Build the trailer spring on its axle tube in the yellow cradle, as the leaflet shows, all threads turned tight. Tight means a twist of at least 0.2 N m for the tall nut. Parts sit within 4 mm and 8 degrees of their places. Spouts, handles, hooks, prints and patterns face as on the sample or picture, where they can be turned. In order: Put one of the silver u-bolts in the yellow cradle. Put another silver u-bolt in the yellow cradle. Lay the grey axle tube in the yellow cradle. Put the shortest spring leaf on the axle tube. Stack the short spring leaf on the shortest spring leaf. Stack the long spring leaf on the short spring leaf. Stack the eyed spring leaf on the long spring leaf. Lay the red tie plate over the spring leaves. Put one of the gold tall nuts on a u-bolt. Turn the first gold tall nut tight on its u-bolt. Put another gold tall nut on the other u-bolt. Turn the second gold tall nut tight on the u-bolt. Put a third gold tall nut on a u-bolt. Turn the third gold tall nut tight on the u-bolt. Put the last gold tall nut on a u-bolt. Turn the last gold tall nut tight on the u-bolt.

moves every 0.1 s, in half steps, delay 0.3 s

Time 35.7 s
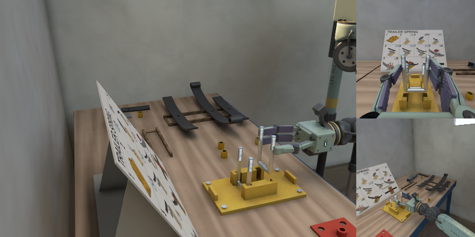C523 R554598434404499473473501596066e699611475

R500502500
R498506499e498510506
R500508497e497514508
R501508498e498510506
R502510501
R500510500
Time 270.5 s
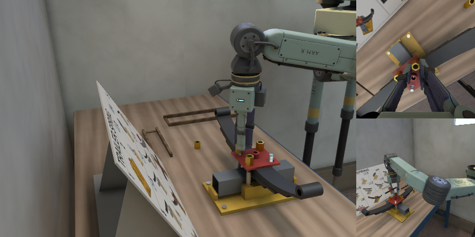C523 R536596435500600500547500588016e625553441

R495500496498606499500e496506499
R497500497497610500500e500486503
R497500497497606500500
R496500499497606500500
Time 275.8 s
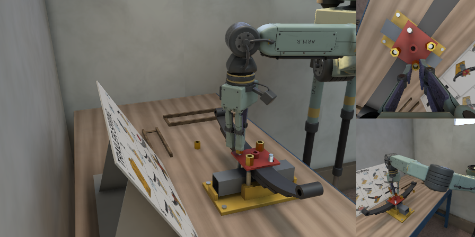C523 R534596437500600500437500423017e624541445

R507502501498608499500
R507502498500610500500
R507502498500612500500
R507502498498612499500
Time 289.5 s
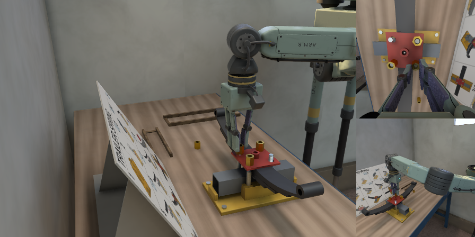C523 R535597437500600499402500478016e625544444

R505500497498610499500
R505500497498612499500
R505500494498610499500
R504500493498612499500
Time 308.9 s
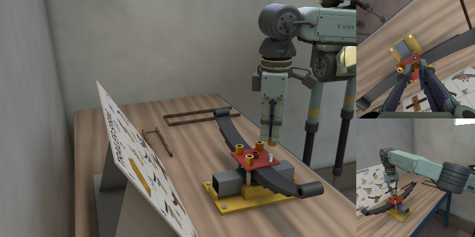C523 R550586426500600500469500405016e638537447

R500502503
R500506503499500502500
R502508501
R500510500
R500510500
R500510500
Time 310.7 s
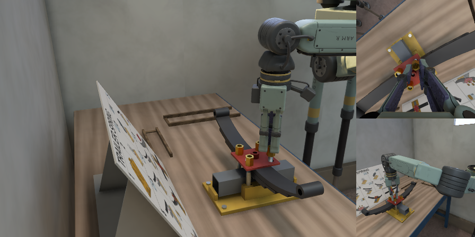C523 R550593426500600500469500405016e639540446

R500512500
R500500500
hold
hold
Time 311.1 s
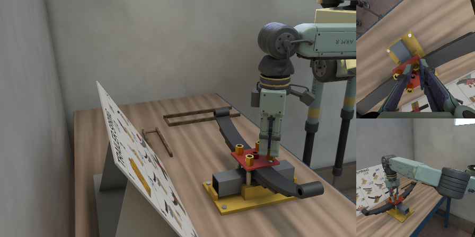C523 R550595426500600500469500405016e639541446

hold
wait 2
R502500501500544500500
R502500504498588499500
R505500504498604499500
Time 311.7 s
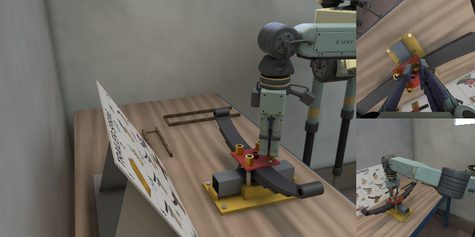C523 R550595426500600500469500405016e639541446

R505500504498604499500
R506500502498606499500
R506500502498606499500
R507500501498606499500
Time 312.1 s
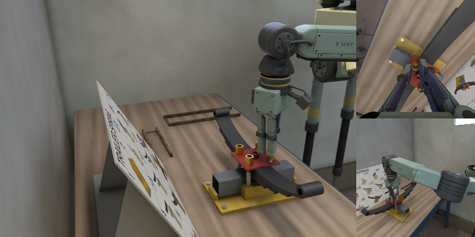C523 R551595427500600500426500433016e639544445

R506500499498606499500e499528492
R506500499500608497500
R506500499500606497500
R505500497498608499500e503492503
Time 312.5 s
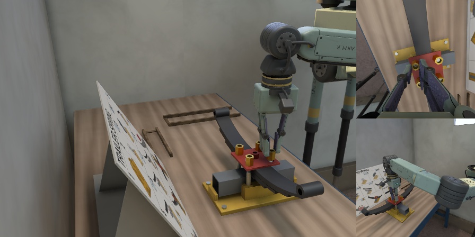C523 R552596427499600500400500506016e640549443

R505500497500606497500
R504500495500608497500
R504500495498608499500e500488503
R502500494497604497500
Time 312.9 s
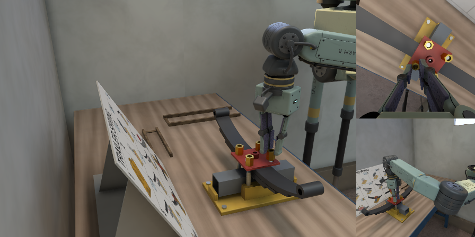C523 R553596427499600500435499576016e641553442

R501500496497604497500
R499500494498608499500
R499500494498606499500e497488503
R498500496498608499500
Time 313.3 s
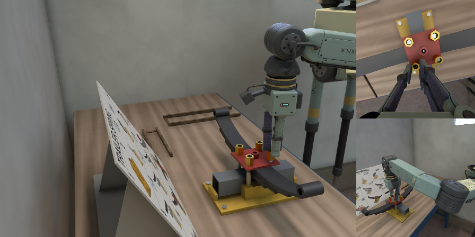C523 R553596426499600501499499600016e641552442

R498500496496606499500
R497500497497606500500e496500499
R497500497498606499500e497484503
R496500499498606499500
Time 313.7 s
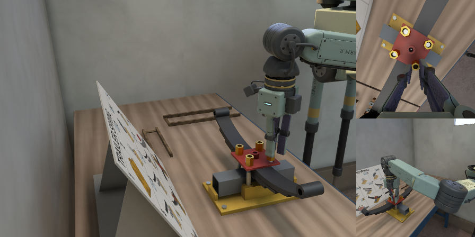C523 R553596425500600501578500563016e640553442

R496500499498604499500
R497500500498604499500e496504499
R496500502497606500500e499484504
R497500503497594500500
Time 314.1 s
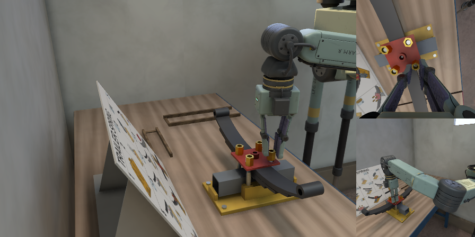C523 R552596425500600500599500488016e639553442

R499500502498578499500
R499500502498548499500
R500500500498522499510
hold
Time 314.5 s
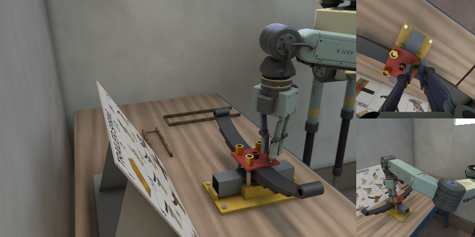C523 R551596425500600500564500423016e638552442

hold
hold
R500500500500492500500
R501500498500454500500
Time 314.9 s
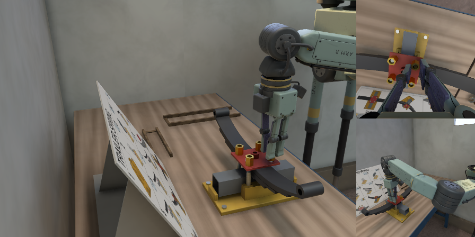C523 R551596425500600500545500411023e638553442

R503500497500412500500
R504500495502392501500
R505500497500390503500
R506500499499388502500e510470510
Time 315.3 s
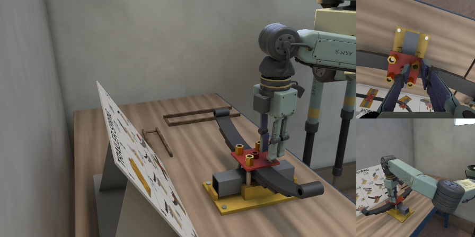C523 R551596425500600500557500418027e638553442

R504498501500390500500
R504500501502388501500
R506500499502388501500
R506500502500388500500
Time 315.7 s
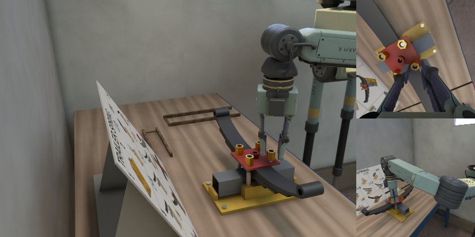C523 R552596425500600499599500486027e640548443

R503500505500388500500e504496501
R503500505500388503500
R502500504500390503500e503508497
R502498504500388500500
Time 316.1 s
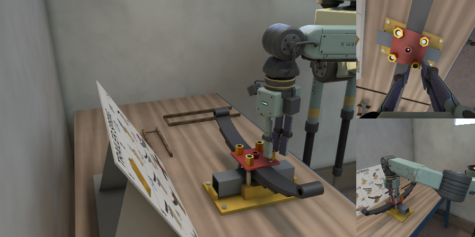C523 R553596425500600500577500564027e641542446

R499500504502390501500e499496502
R499500504502390501500e500506497
R498502506500388500500
R496500505500388500500e497498500
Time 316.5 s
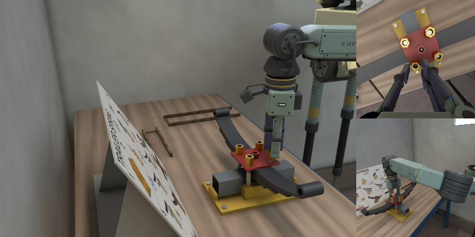C523 R553596426500600500503500600027e641542446

R496498505500386500500e498504499
R496500502502390501500e496502499
R494500501500388500500e497506497
R494500501500388500500
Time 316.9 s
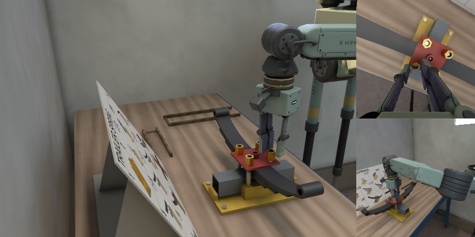C523 R553596427500600500428500569027e641542446

R494500501500388500500e496502499
R496500499499388502500e497506497
R494502498500390503500
R497500497502412501500
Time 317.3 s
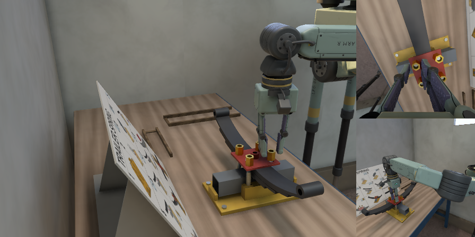C523 R552596427500600500400500504027e640542445

R498498499500438500483e496496502
R500500497500466500500
R498500499500488500500
R500500500
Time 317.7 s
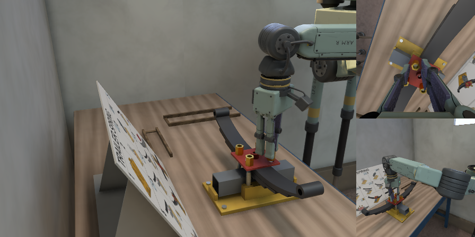C523 R551596427500600500433500426027e639541446

hold
hold
hold
hold
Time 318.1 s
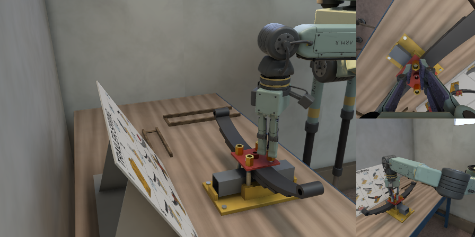C523 R551596427500600500445500416017e639541446

hold
hold
R502500501500546500500
R503500503500592500500
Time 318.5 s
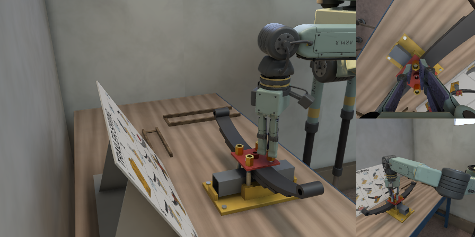C523 R551596427500600500445500416017e639541446

R505500504500606500500
R505500504498608499500
R506500502498608499500e500530490
R506500502498610499500
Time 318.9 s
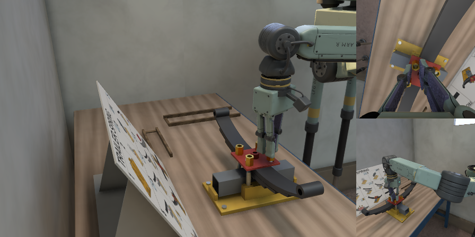C523 R551596427500600500415500448017e639544445

R506500499500612497500
R506500499500612497500
R507500498500610497500
R505500497500610497500e506494502
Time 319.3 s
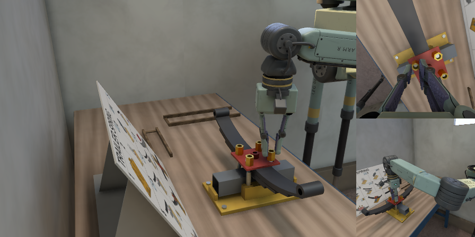C523 R552596427500600499403500526017e640550443

R504500495500610497500
R504500495498612499500
R504500495498610499500e500498500
R502500494498608499500e500488503
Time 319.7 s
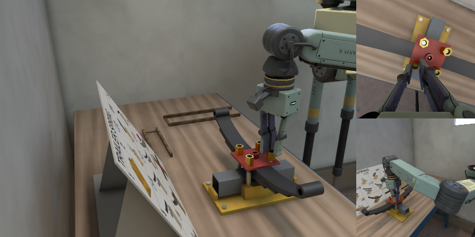C523 R553596427499600500444500583017e641553442

R501500496497608497500
R499500494497610497500
R499500494498612499500e496490502
R498500496498610499500
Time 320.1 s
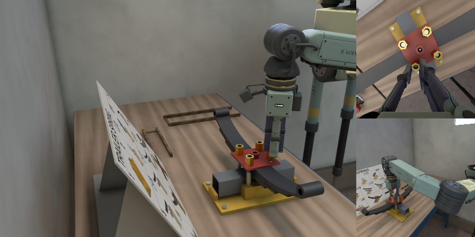C523 R553596426499600501533500594017e641553442

R498500496498608499500
R495500496498608499500e491504498
R497500497498610499500e495484503
R496500499498610499500
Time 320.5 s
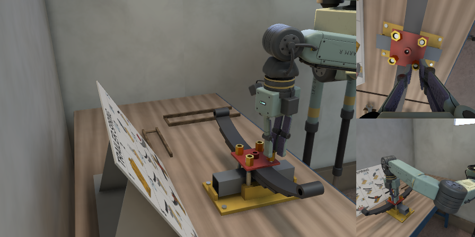C523 R552596425500600500592500540017e640553442

R496500499498610499500
R496500502498608499500
R496500502497594500500
R497500500497576500500
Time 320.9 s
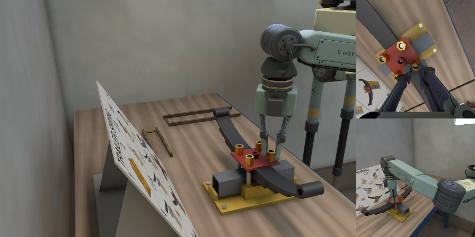C523 R551596425500600501591500459017e639553442

R497500500498548499500
R500500500498522499510
hold
hold
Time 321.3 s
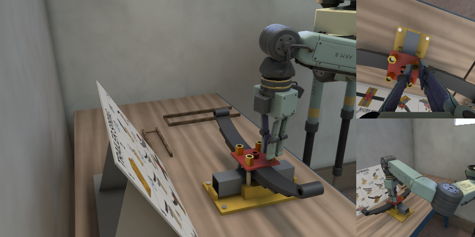C523 R551596425500600500549500413017e637556441

hold
R500500500500492500500
R501500498500454500500
R503500497500412500500
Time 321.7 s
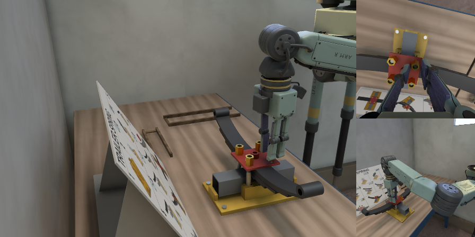C523 R551596425500600500544500410027e637556441

R504500495500392503500
R505500497500390503500
R504500498500388500500
R504500501500386500500e506472508
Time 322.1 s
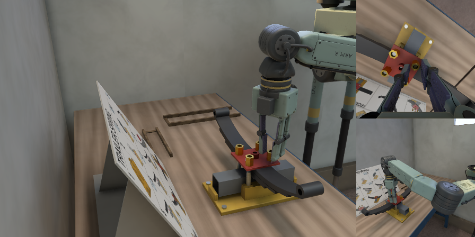C523 R551596425500600500578500437027e638555441

R504498501502388501500
R507500501502390501500
R504500501499388502500
R505500504500388500500
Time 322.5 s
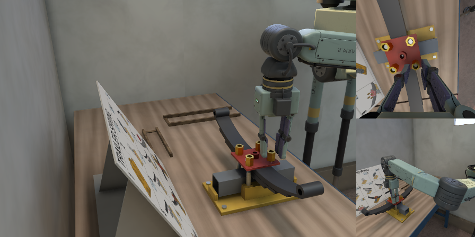C523 R552596425500600499599500516027e639550443

R503498505502386501500
R502500504502388501500e505486507
R501500506499390502500e503496503
R501500506500388500500
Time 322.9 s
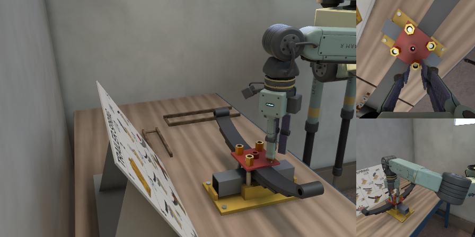C523 R553596425500600500553500585027e641545444

R499500504502390501500e498502499
R498500506502388501500e501504498
R496502505500390500500e499496502
R496500505500388500500e496502499
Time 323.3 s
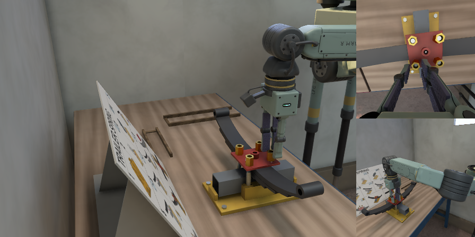C523 R553596426500600500473500596027e641542446

R495500503499390502500
R494500501500388500500e497506497
R494498501502388501500e495506496
R494502501502388501500e497498500
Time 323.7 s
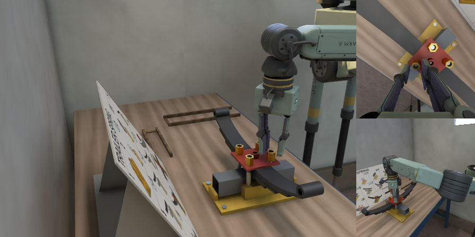C523 R552596427500600500411500545027e641543445

R496500499500388500500e496502499
R495498496500394500500
R495500496500410500500e499490504
R498500499500438500482
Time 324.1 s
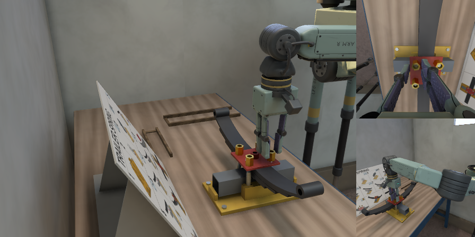C523 R551596427500600500407500464027e640542445

R500500500500466500500
hold
R501500498500498500500
hold
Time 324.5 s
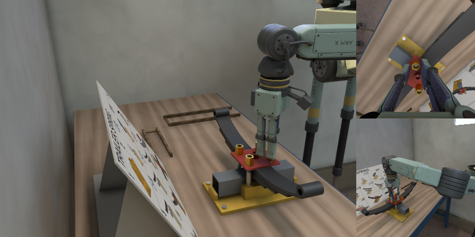C523 R551596427500600500443500418023e639541446

hold
hold
hold
hold
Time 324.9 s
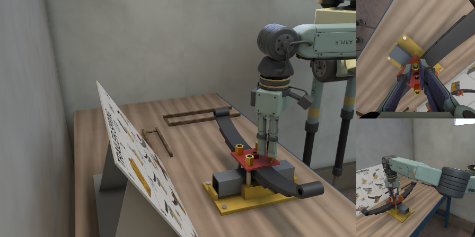C523 R551596427500600500445500417017e639541446

hold
R502500501500546500500
R505500504500592500500
R506500502500610500500
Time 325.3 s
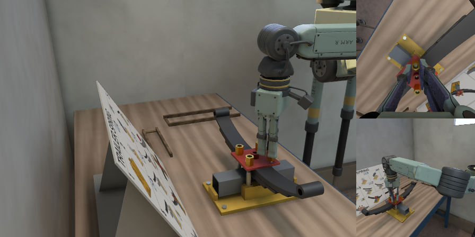C523 R551596427500600500444500417016e639541446

R506500502498608499500
R507500501498608499500
R506500499498610499500
R506500499498608499500
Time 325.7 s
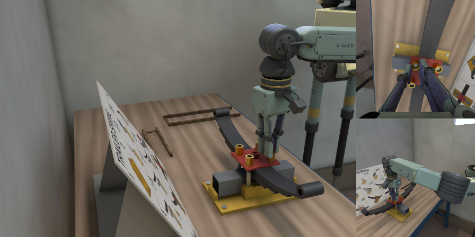C523 R551596427500600500406500466016e640544445

R507500498498608499500
R505500497498610499500
R504500495498610499500
R504500495497610497500e500500500
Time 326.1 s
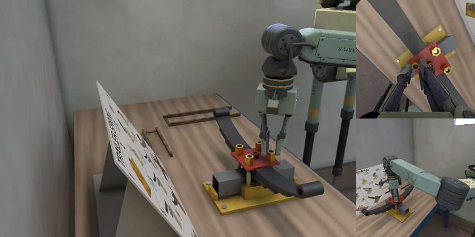C523 R552596427499600500411499546016e641550443

R502500494497608497500
R502500494497612497500
R499500494498608499500e499494502
R499500494498608499500e499482504
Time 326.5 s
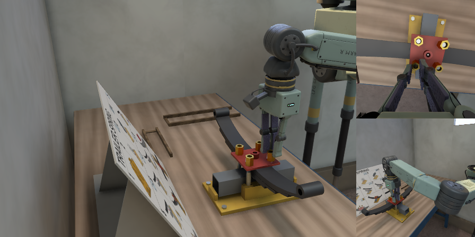C523 R553596426499600500474500596016e641553442

R499500494498608499500
R498500496498608499500
R497500497497610500500e494494501
R497500497497610500500
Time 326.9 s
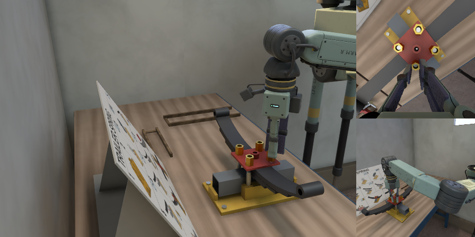C523 R553596425500600501552500585016e641552442

R497500497498610499500e496502499
R496500499498608499500
R494500501498610499500e496490502
R496500502498610499500
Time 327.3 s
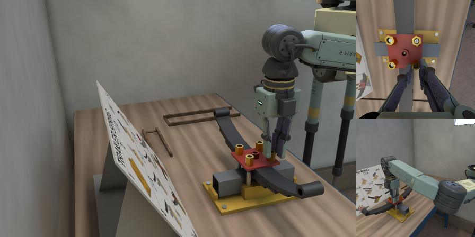C523 R552596425500600500598500520016e640553442

R496500502498608499500e497500500
R497500503498596499500
R499500502498576499500
R499500502498548499500
